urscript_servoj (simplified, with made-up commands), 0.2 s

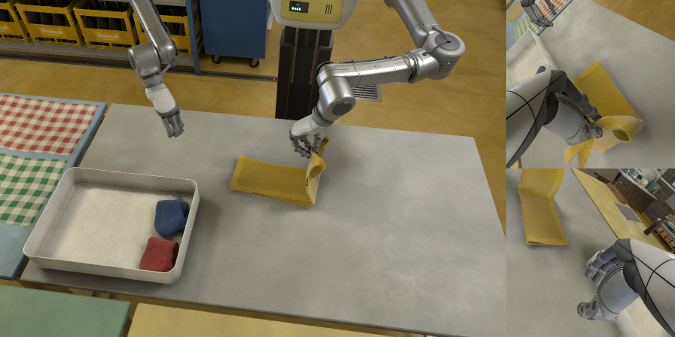R joints 66 90 -89 115 88 -25 -1, 584 -405 166, 0 0 -100, 77 64 0, 44, tips 14 20 134, 24 81 136, 6 81 135, -12 81 131. L joints 75 38 -68 93 92 -73 -28, 643 42 196, 2 28 -96, 9 95 29, 3, tips 15 -32 136, 24 -52 135, 3 -52 135, -11 -50 131. Torso joints 802. Base. Camera 1423 -20 1065, -61 -9 -79, -15 99 1
right: servoj([1.1449, 1.5683, -1.5520, 2.0061, 1.5346, -0.4283, -0.0168])
right: rq_move(146)
right: set_thumb([0.014, 0.020, 0.134])
right: set_index([0.024, 0.081, 0.136])
right: set_middle([0.006, 0.081, 0.135])
right: set_ring([-0.012, 0.081, 0.131])
left: servoj([1.3038, 0.6558, -1.1860, 1.6264, 1.5991, -1.2659, -0.4851])
left: rq_move(247)
left: set_thumb([0.015, -0.032, 0.136])
left: set_index([0.024, -0.052, 0.135])
left: set_middle([0.003, -0.052, 0.135])
left: set_ring([-0.011, -0.050, 0.131])
set_torso([0.802])
set_base([0.000, 0.000, 0.0000])

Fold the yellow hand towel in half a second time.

right: set_thumb([0.014, 0.021, 0.134])
left: servoj([1.3045, 0.6554, -1.1869, 1.6265, 1.5980, -1.2666, -0.4834])
left: rq_move(255)
left: set_thumb([0.022, -0.075, 0.117])
left: set_index([0.020, -0.032, 0.125])
left: set_middle([0.005, -0.041, 0.129])
left: set_ring([-0.011, -0.052, 0.131])
set_base([0.000, 0.000, 0.0002])
